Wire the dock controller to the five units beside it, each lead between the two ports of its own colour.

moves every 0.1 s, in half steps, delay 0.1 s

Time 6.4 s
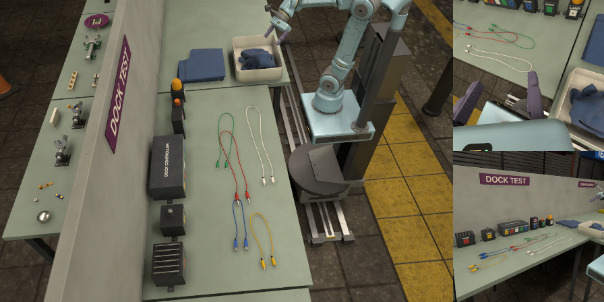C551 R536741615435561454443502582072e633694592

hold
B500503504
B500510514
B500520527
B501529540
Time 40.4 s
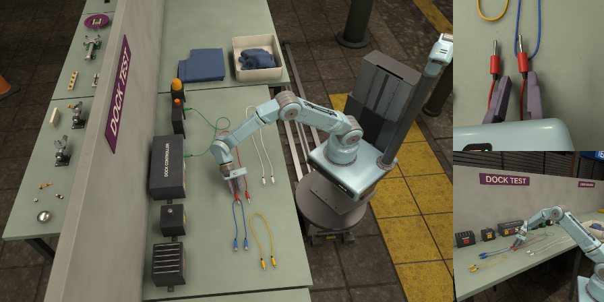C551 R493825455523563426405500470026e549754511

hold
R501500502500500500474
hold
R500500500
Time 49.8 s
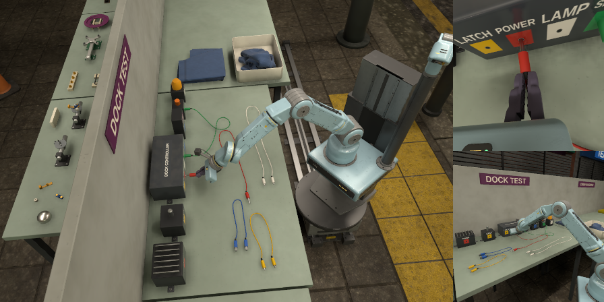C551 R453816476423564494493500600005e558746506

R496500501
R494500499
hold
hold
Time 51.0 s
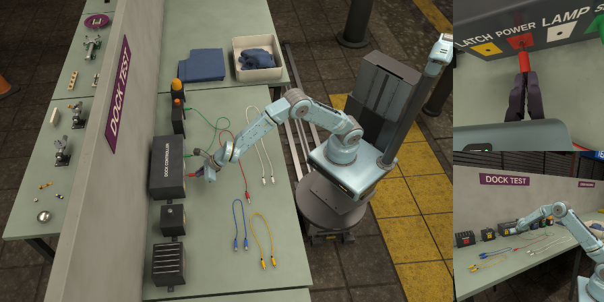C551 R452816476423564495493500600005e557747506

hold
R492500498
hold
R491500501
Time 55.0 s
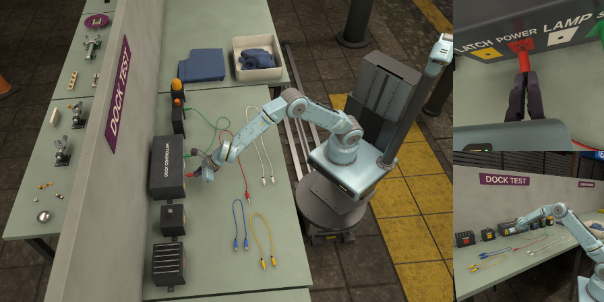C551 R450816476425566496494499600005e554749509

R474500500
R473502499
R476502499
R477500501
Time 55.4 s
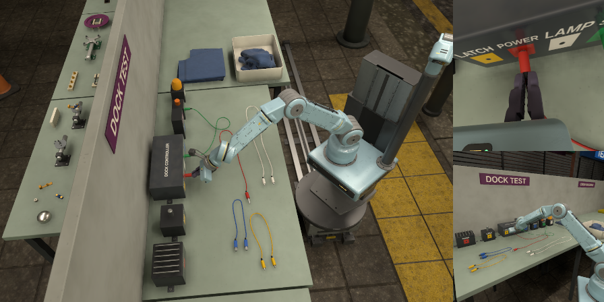C551 R448816475425566495493499600005e552751510

R477500501
R471500500
R467500500
R497504499500500500500
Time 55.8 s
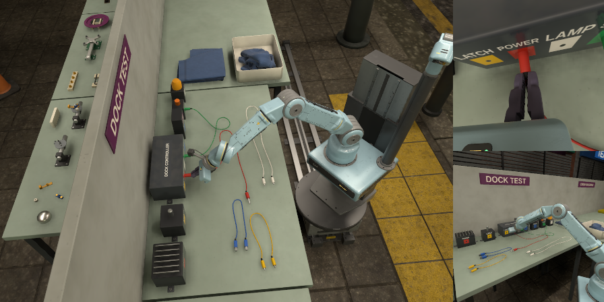C551 R447816475426567496493499600005e551752511

hold
hold
hold
hold
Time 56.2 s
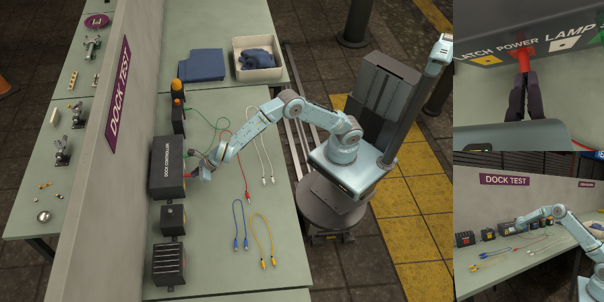C551 R447816476426567496493499600005e552751511

hold
hold
hold
R500502500
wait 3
R499502498500500500520
hold
R499502498
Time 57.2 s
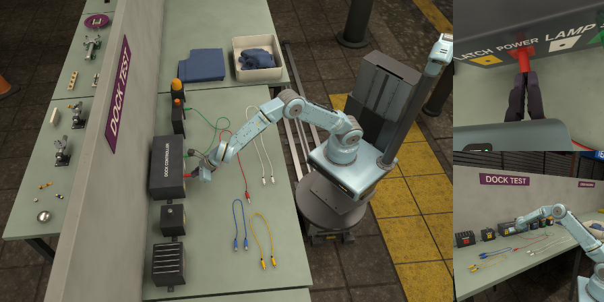C551 R447816476426567496493499600008e552751511

hold
R502500499
R516486502499498498500
R533468502500494500500
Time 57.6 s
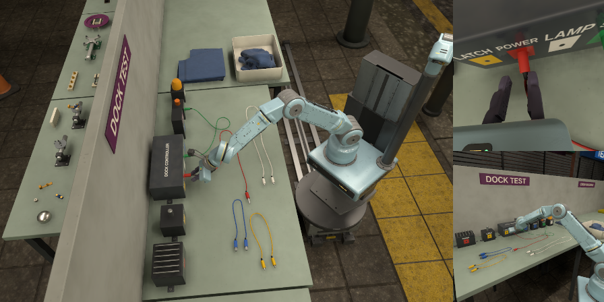C551 R447816476426567496493499600026e552751511

R547444503499482503500
R556438502499468503500
R555448500497458509500
R551466493494452516500
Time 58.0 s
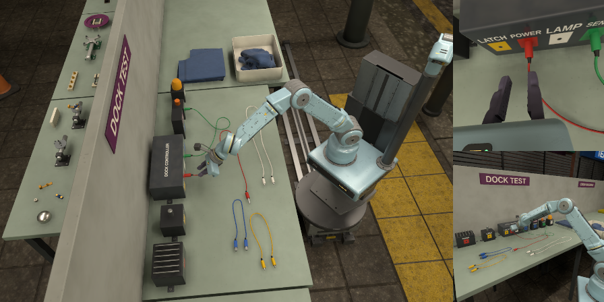C551 R457807476426566486480499598026e560741518

R544486488492452520500
R543496489489456519500
R543502486486454519500e515488512
R543504489486452519500
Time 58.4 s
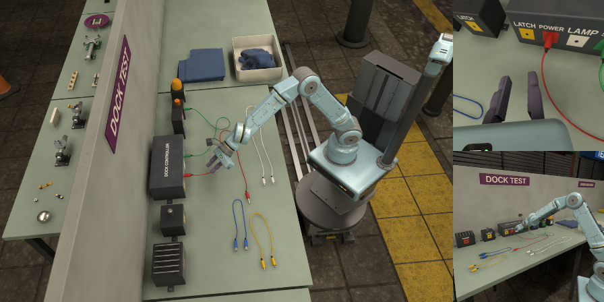C551 R467802474428555457448499586026e568734524

R544506490485450514500
R549506487489448509500
R551508490495448503500e485512531
R553510489501448497500e486512519
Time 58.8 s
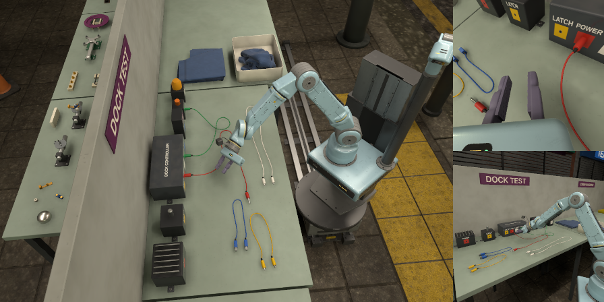C551 R476803471442543431424499565026e567734532

R552512492508446495500e488510510
R550514496514448496500
R549518492518448495500
R548522490519448497500
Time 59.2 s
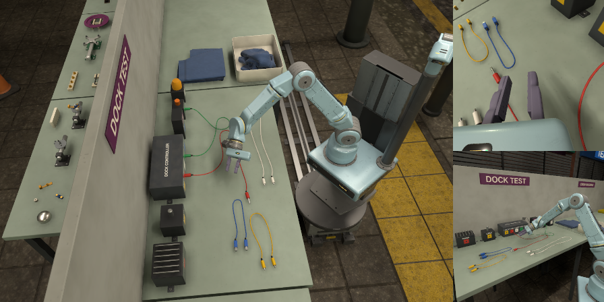C551 R489806469477548415404499526026e564736535

R541524490516452499500
R533526488513458498500
R523528485509464499500
R517526486506472501500
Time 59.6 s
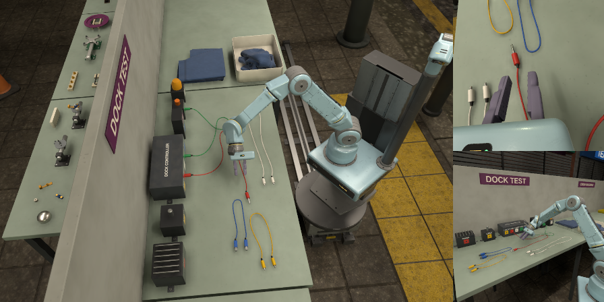C551 R498811467507558419400500491026e560740532

R510520489501480502500
R506512491500488500500
R502506496
hold
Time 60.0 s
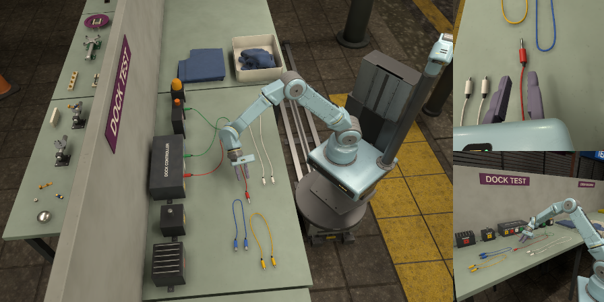C551 R501815465520560423403500475026e556744531

hold
R504512492
R508524483
R512534475
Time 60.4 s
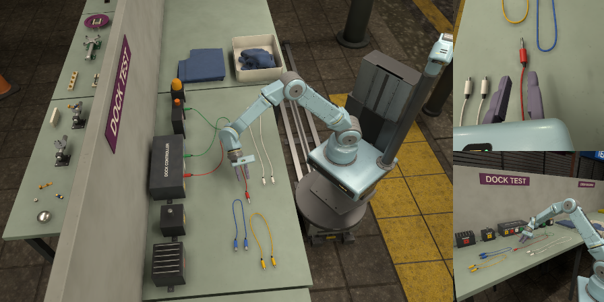C551 R501816464520560423403500475026e555744530

R513536472500502500500
R512534475
R510528482
R506520491
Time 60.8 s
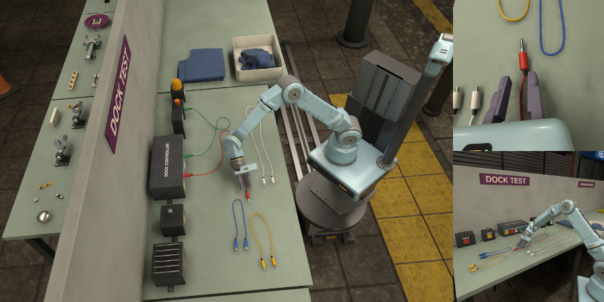C551 R504823458520560423403500476026e553747527

R505512497
R503504498
hold
hold
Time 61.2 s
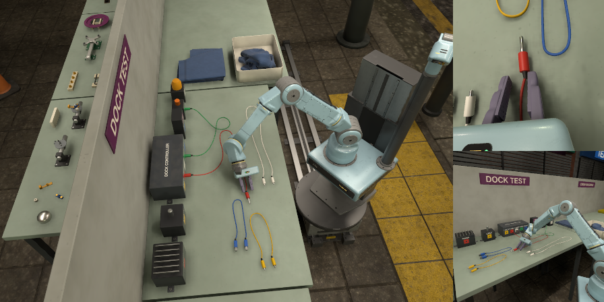C551 R505826457520560422403500476026e552748527

R500500500500500500474
hold
hold
hold
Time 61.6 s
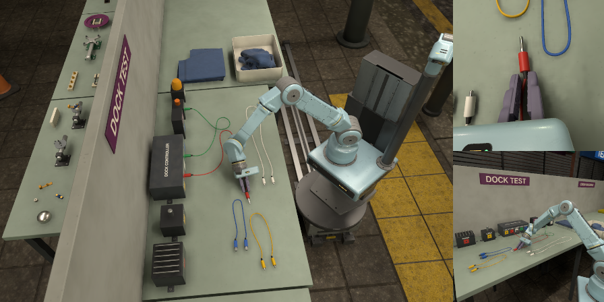C551 R505826457520560422403500476006e552747527

hold
hold
hold
hold
R499486498505508497500
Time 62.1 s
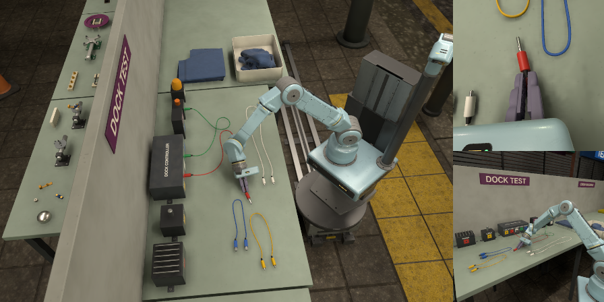C551 R505826457520560422403500476005e552747527

R498472497509518492500
R497458492513528487500
R492454488515536483500
R491454479516540477500
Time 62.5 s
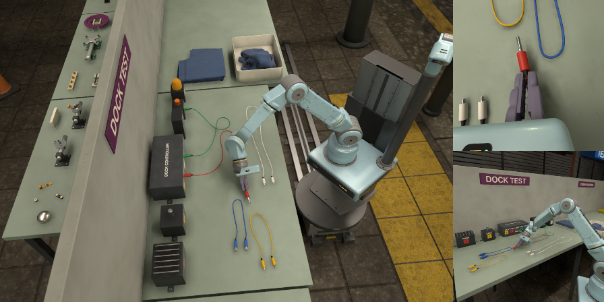C551 R504821456513564424401507489005e557742524

R490458473516542473500
R487464466513544472500
R485472459510544472500
R484476453509544470500
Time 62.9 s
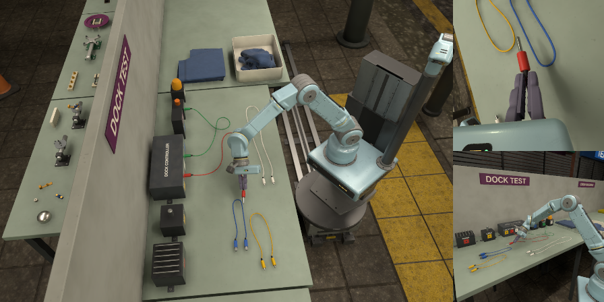C551 R502812451503570429406525521005e566737515

R485482448506544470500
R484488443502544467500
R482492440498544468500
R481492438494544468500e495518463
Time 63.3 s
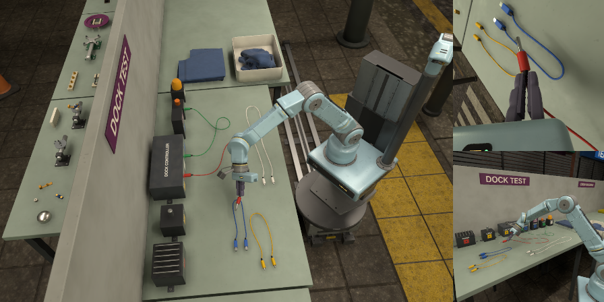C551 R499807440497574433426544551005e568738504

R482492436491544468500
R480492437487544470500
R479490432484544472500
R477488432478544474500
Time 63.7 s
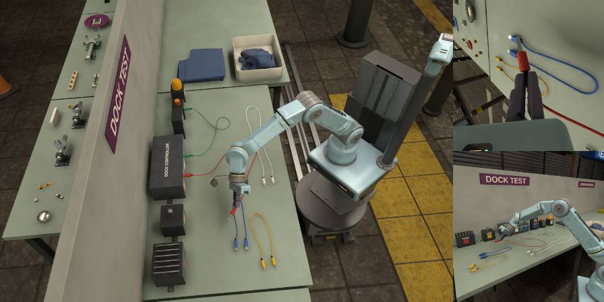C551 R495806428492571430454559566005e567742495

R477490432476542478500
R477488432472542480500
R477488429470544484500
R474488428468544488500
